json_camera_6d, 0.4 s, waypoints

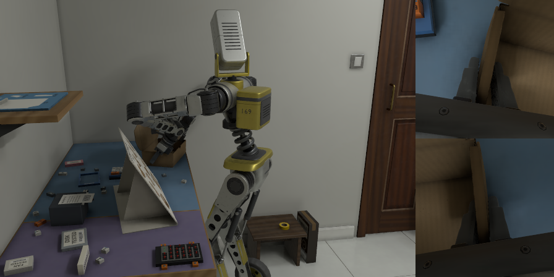R -219 44 2123, -57 74 37, 14 -35 93, 11. L -270 108 1910, -58 75 32, 19 -25 95, 17. Base. Camera 685, -1 -96 -29
{"right": {"position": [-0.219, 0.044, 2.123], "rotation": [-0.811, -0.577, -0.097, 0.140, -0.353, 0.925], "gripper": 0.011}, "left": {"position": [-0.270, 0.108, 1.910], "rotation": [-0.789, -0.614, -0.002, 0.193, -0.252, 0.948], "gripper": 0.017}, "base": [0.000, 0.000, 0.000]}

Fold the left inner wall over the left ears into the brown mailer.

{"right": {"position": [-0.219, 0.049, 2.125], "rotation": [-0.808, -0.581, -0.098, 0.144, -0.356, 0.923], "gripper": 0.009}, "left": {"position": [-0.272, 0.129, 1.915], "rotation": [-0.795, -0.607, 0.003, 0.170, -0.217, 0.961], "gripper": 0.006}, "base": [0.000, 0.000, -0.001]}
